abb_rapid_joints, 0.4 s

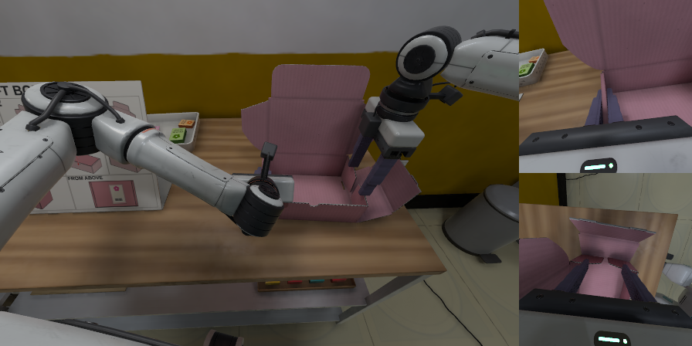R joints 103 31 -99 86 101 -88 135, 513 -154 827, 2 1 -100, -99 -16 -2, 79. L joints 90 20 -112 119 -154 95 -64, 527 82 777, 84 12 -53, 15 -99 0, 9. Torso joints 198. Base. Head 12 46. Camera 145 16 1169, 69 14 -71, 20 -98 0
T_ROB_R: MoveAbsJ [103.4,31.5,-98.8,86.2,101.1,-88.2,134.6], vmax, fine, tool0;
T_ROB_R: g_MoveTo 79.0;
T_ROB_L: MoveAbsJ [90.2,20.4,-111.9,119.3,-154.0,94.8,-63.6], vmax, fine, tool0;
T_ROB_L: g_MoveTo 9.1;
Set_torso [198.4];
Set_base [0.0,0.0,0.0];
Set_head [11.5,45.8];

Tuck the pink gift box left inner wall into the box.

T_ROB_R: MoveAbsJ [102.3,31.0,-99.4,85.3,100.8,-87.6,134.1], vmax, fine, tool0;
T_ROB_R: g_MoveTo 80.1;
T_ROB_L: MoveAbsJ [87.9,20.6,-113.8,117.0,-155.1,92.3,-62.8], vmax, fine, tool0;
T_ROB_L: g_MoveTo 7.1;
Set_torso [196.1];
